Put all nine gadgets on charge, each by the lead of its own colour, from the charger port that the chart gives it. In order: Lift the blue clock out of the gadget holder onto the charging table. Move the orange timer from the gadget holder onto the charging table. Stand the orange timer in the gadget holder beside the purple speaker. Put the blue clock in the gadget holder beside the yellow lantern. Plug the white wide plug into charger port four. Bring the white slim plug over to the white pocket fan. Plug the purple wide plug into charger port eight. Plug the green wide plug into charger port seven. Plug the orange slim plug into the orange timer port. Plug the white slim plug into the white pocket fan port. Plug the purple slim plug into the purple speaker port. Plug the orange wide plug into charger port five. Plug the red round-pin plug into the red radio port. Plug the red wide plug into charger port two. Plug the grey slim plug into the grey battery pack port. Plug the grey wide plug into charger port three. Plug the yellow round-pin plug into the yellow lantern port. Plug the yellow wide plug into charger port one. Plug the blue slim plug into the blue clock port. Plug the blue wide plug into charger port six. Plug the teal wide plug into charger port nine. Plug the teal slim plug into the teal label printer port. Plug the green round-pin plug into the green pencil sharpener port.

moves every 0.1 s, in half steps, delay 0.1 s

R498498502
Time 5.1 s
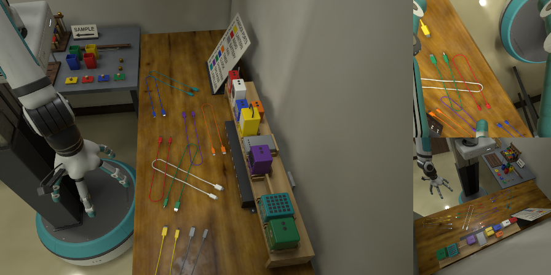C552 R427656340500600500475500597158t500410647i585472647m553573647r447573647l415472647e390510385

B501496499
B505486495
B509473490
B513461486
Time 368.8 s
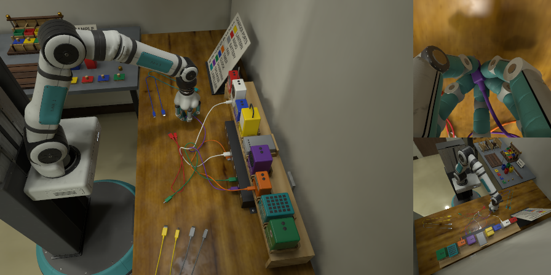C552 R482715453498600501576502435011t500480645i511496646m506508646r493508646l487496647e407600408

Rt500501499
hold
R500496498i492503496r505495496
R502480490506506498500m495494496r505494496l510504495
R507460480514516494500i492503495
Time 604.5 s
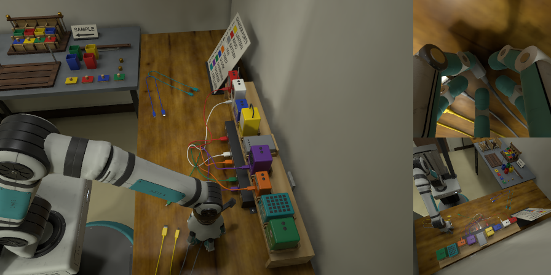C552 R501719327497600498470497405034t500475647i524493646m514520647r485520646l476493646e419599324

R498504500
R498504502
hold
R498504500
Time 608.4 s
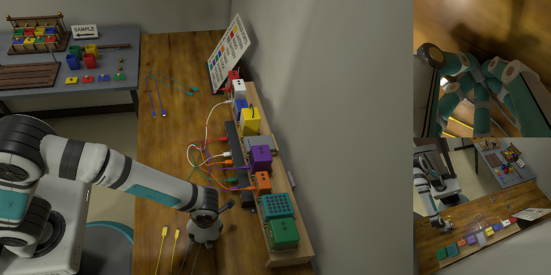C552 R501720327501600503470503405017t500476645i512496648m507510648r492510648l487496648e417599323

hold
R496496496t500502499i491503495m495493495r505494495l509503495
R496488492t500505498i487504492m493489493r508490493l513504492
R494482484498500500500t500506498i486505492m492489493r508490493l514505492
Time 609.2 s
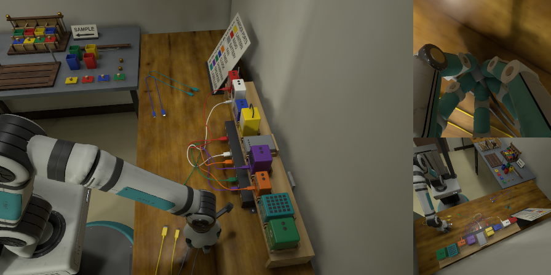C552 R499715321501600503470503405013t500477645i511496648m505508647r494508646l487496648e413596321

Rm493490493
R498500500
hold
hold
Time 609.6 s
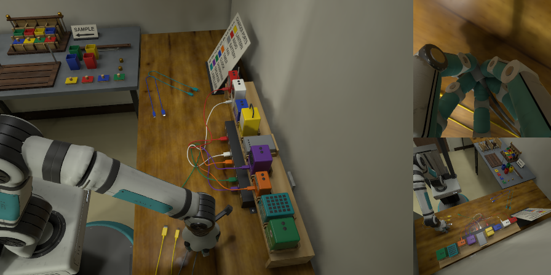C552 R498715320501600502470503405013t500477646i511496648m505508647r494508646l487496648e413596321

hold
Rt500504499i488504494m495492495r505493496l511504494
R498496498t500502499i490504495m496494496r504495497l509503495
Ri491503495m497495497r504496497l508503496
R500496500t500501500i492503496r503496498
Ri493503496m497496498r503497498l507503497
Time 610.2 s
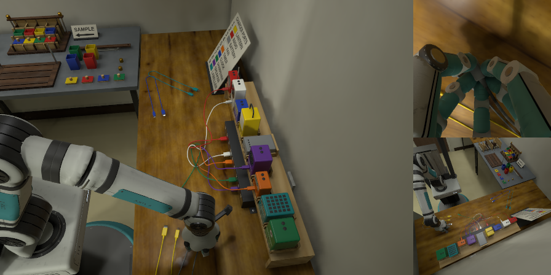C552 R498714320501600502470503405014t500477646i511496648m506508647r493508647l487495648e412596321

hold
R498498498i493503497r503497498l507503497
hold
Rt500502499i491503496m496494497r504496497l508503496
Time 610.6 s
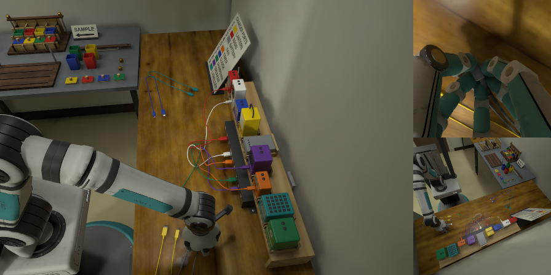C552 R499714320501600502470503405014t500477646i512496649m506509647r493509647l487496648e412596321

Rt500505498i486505492m493490494r507492494l513505493
R498496500t500508496i483506489m491487491r509488492l517506490
Ri483506489
R498496498l517506490
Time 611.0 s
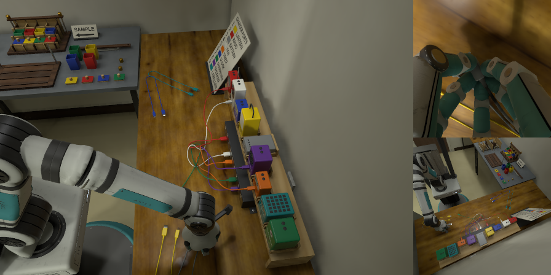C552 R499714320501600502470503405013t500477646i511496649m505508647r494508647l488496648e412596321

Ri483506490
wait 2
Rt500506497i486505492m493490493r507492494l514505492
R498496500t500504498i488504493m494492495r505493495l512504494
Rt500503499i490504495m495493496r504495497l510504495
R498496500i491504495m496494496r504496497l509503495
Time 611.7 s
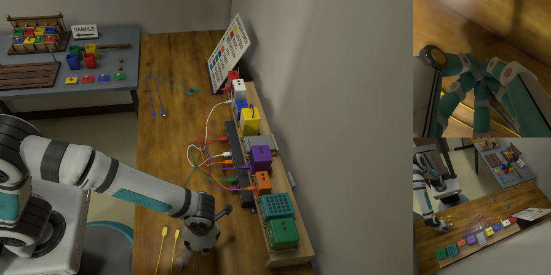C552 R498713320501600502470503405013t500477646i511496649m505508647r494508647l487495649e412596321

Rt500502500m497495497r503496498l508503496
Rt500502499i492503495
R500498498i492503496r503497498
hold
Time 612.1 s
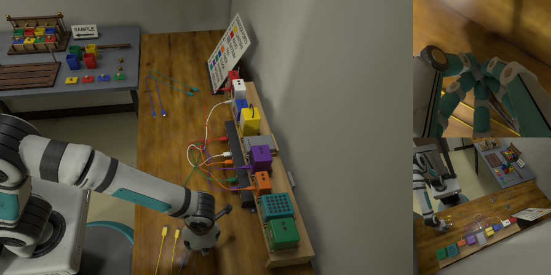C552 R498713320501600502470503405014t500476647i511496649m506508648r493508648l487495649e412596321

Rt500503499i490504496m496494497r504495497l509503496
Rt500506498i485505492m493490494r507491494l514505493
R498496500t500509496i481507488m490486490r510487491l518506489
Rt500510496i481507488l519507489
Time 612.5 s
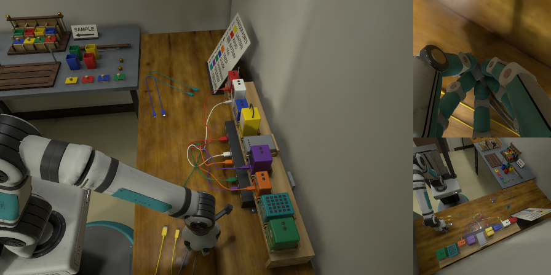C552 R499713320501600502470503405013t500477647i511496649m505508648r494508647l487496649e412596321

R498496498i481507489m490486490
hold
Rt500510495i480507489
hold
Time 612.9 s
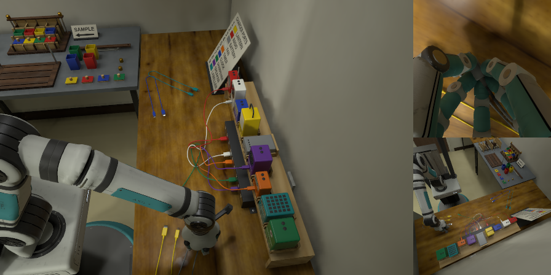C552 R499713320501600502470503405012t500477647i511496650m505508648r494507647l488496649e412596321

hold
R500484506508504492500
R502468514516508484500
R501454520525512477500
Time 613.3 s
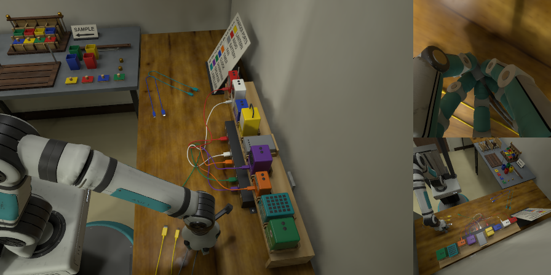C552 R499711321505600506468508405012t500477647i511496650m505508648r494508647l488496649e408594321

R501450524531516471500
R501450530535518469500
R503454534533520467500
R507462542531522467500
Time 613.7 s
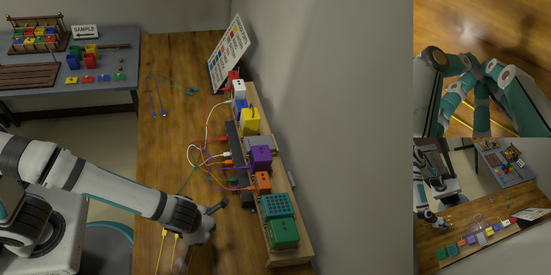C552 R501699329531591528462540417012t500477647i511496650m505508648r494508647l488496649e394591321

R505470548531522467500
R505478550527522471500
R507484552523524475500
R507490556519524478500
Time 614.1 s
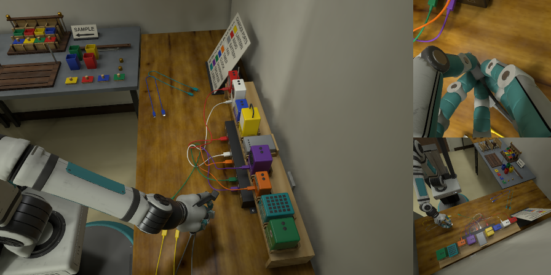C552 R503694339553576537460561431012t500477647i511496650m505508648r494508647l488496649e384589322

R505492556514522482500
R505494556510522488500
R509494558510524492500
R512494574510530500500
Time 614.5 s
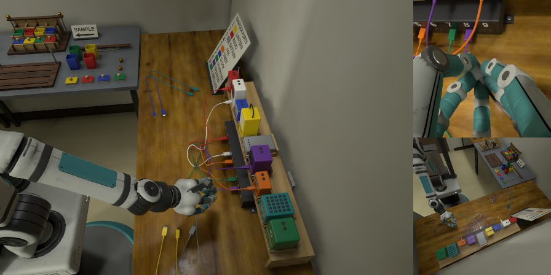C552 R505692351567566533457571445012t500477647i511496650m505508648r494508647l488496649e382589323

R512494590510536508500
R514492598510538508500
R518492598510538506500
R518492590510534508500
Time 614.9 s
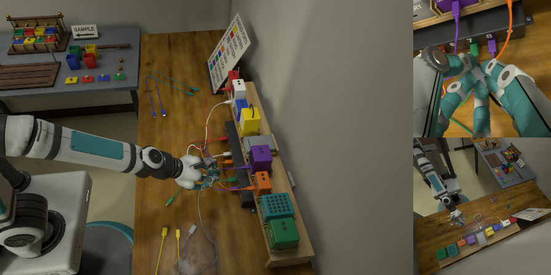C552 R508692371571568519441572464012t500477647i511496650m505508648r494508647l488496649e388590328

R518494578510528512500
R524500575510524518500
R534504575511522522500
R536508563510516518500
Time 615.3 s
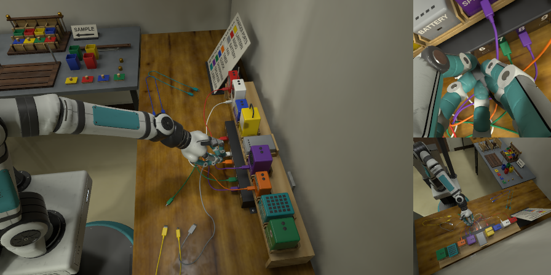C552 R513692389566575508427566483012t500477647i511496650m505508648r494508647l488496649e400593337

R533510543506508510500
R521504523
hold
hold
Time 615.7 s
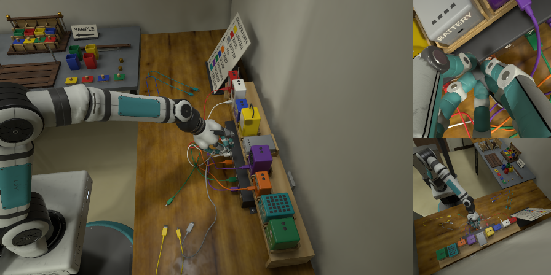C552 R519694397561579507422561490012t500477647i511496650m505508648r494508647l488496649e406596342

R498498498
hold
hold
hold
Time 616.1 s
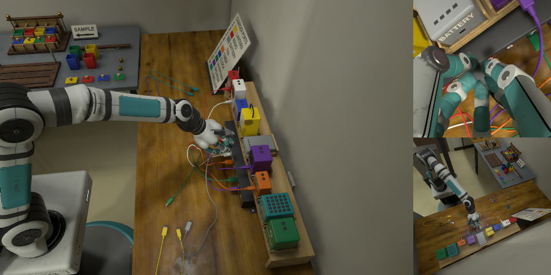C552 R519694397561579507422562490012t500477647i511496650m505508648r494508647l488496649e406596342

hold
R510504498500500498500
R524510499500502496500
R528516499500502496500
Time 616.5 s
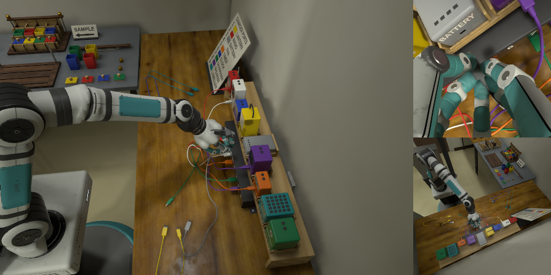C552 R521695397562578507423562490012t500477647i511496650m505508648r494508647l488496649e408597343

R524514499502500496500
R514506498
hold
hold
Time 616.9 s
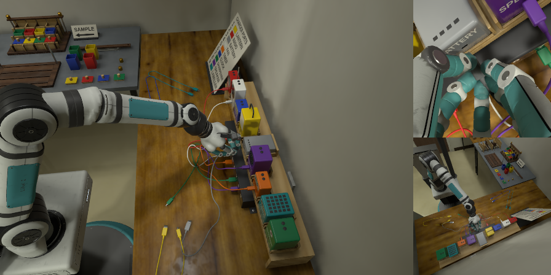C552 R525697397564577508424564490012t500477647i511496650m505508648r494508647l488496649e411598344

hold
R508500498500500496500
R514504498
R510506500500500496500
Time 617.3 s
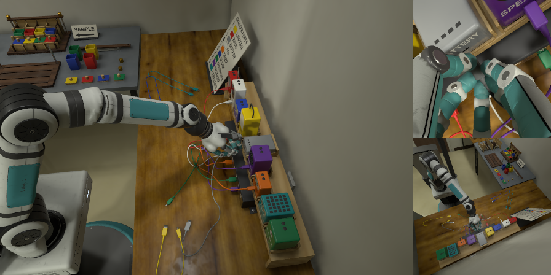C552 R527698397565576508425565490012t500477647i511496650m505508648r494508647l488496649e412599345

R504504500500500498500
R500502502
R500502500
R500502500
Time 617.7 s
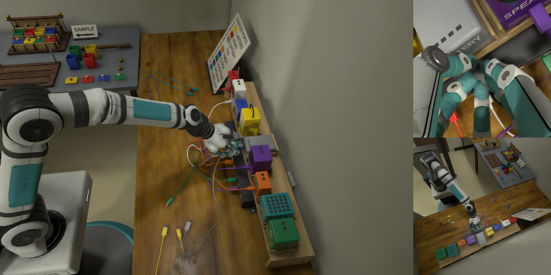C552 R528699398566575507426566490009t500481645i511496650m505507648r494507647l488496649e413600345

R500504500
R502504500
R502504500
hold
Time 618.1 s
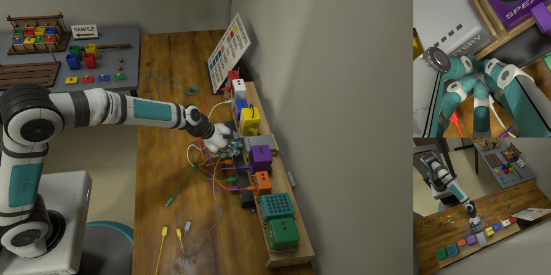C552 R528699398566575508426566491008t500481644i511496650m505507648r494507647l487496649e413600346

R502502498
R504502498
hold
R504502498
hold
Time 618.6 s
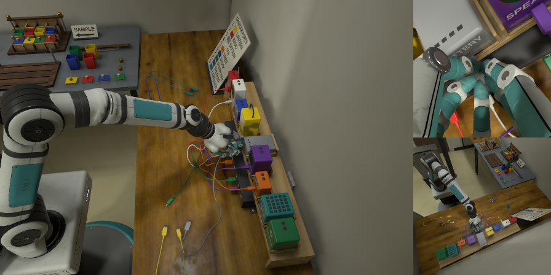C552 R528699398566575508426566490008t500482644i511496650m505507648r494507647l488496649e413600346

hold
R504500498
R504498498
R504496498
hold
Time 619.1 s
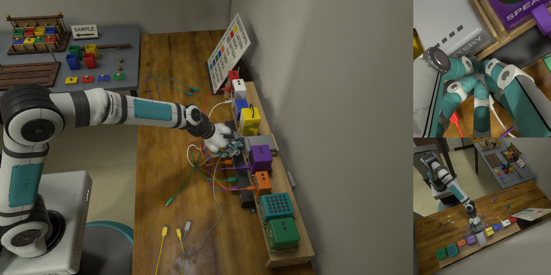C552 R528699398566575507425566490008t500482644i511496650m505507648r494507647l488496649e413600346

R504494498
hold
R506494500i479507489
Rt500503499
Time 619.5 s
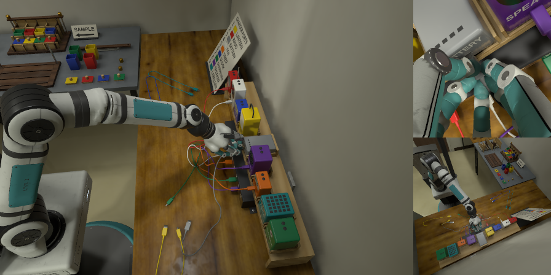C552 R528699398565575507425566490007t500484643i511496650m505507648r494507647l487496649e413600346

hold
Rm490486490
R504496500r510487490l520506488
Rt500504498i476508487m488483489r511485489l522507487
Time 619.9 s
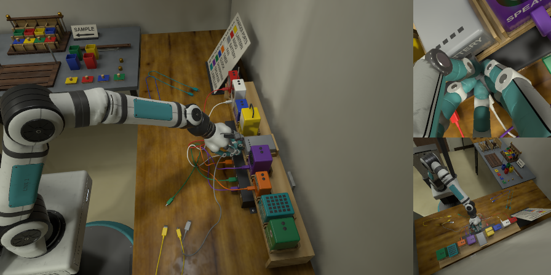C552 R528698398565576507425566490007t500484643i510496651m505508648r494507647l487496649e413600346

Rt500506497i474509485m487481487r513483487l524508485
R504496502i473509484m486480486r513483486l525508484
R506496500i472509483m486480486
R506498498i472509484
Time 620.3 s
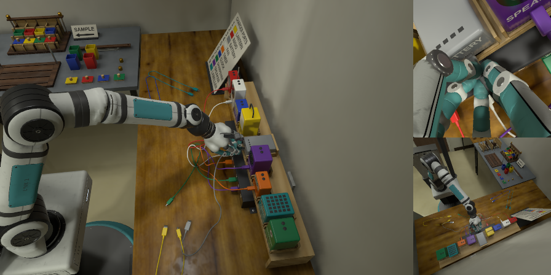C552 R528698398565575507425566490005t500486642i510497651m504507649r494507648l487496649e413600346

R508498498m486479486r514483486
R508498500t500504498
R510498502i472509483l526508483
Rt500504498
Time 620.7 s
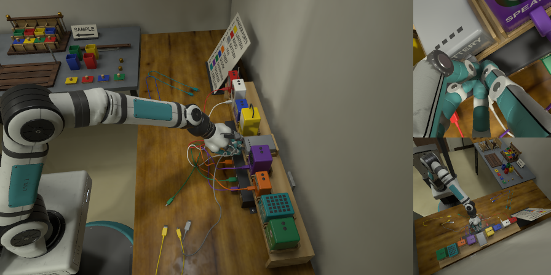C552 R528699398565576507425565490005t500487642i509497652m503508650r493507648l487496650e414600346

R510496502
hold
Rr515482485
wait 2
R508496500500500502500
R508494500500500506500
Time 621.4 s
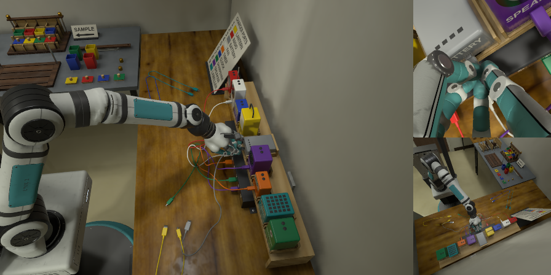C552 R528698398565576507425565490005t500488642i509497652m503508650r493508648l487497650e414600346

R508492500500500510500
R508492500500498512500
R510492500500498512500
R510492502500500512500
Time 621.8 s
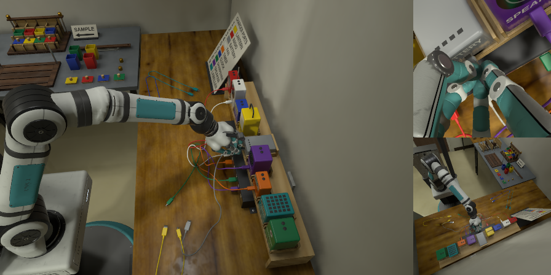C552 R528698398558581506420559489005t500488642i509497652m503507650r493507648l487496650e415601346

R510494502500500510500
R512496502
Rm486478485
R510496502502500500500
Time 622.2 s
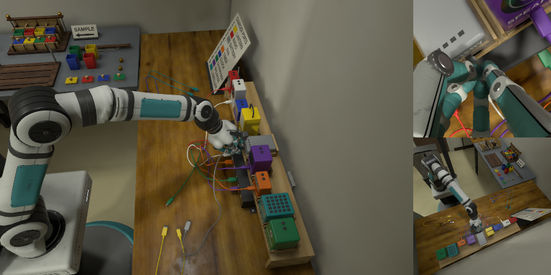C552 R529697398553585505416553489005t500488642i509497652m503508650r493508648l487497650e417602346

hold
hold
hold
R510498502t500504498i470509482m485477483r516481484l528508482
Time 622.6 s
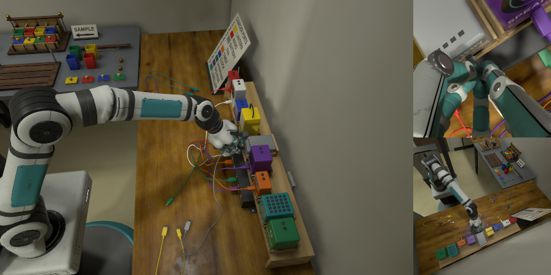C552 R529697398552585505416552490004t500488642i509497652m503508650r493507648l487496650e417602346

R510500502t500505498i469510481m485476482r516480483l529509481
R512500500m485475482
Rm485475482r517479482l530508481
R514498500i469509481m484474482l531508481
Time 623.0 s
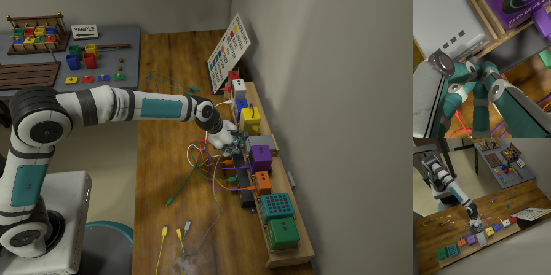C552 R529697398552585505416553490004t500489642i509498651m503508651r492508648l487497650e417602346

hold
Rt500504498r518478483l532509481
hold
hold
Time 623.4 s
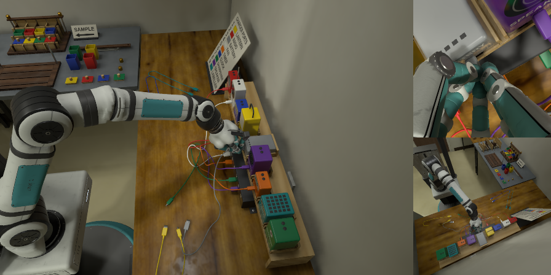C552 R529697398552585505416553489002t500490641i509498651m503507651r493506649l487497652e417602347

Rt500504498r519478483l533509480
R512500500m483474481
R514500500i468509480
R514498500t500504498l533510480
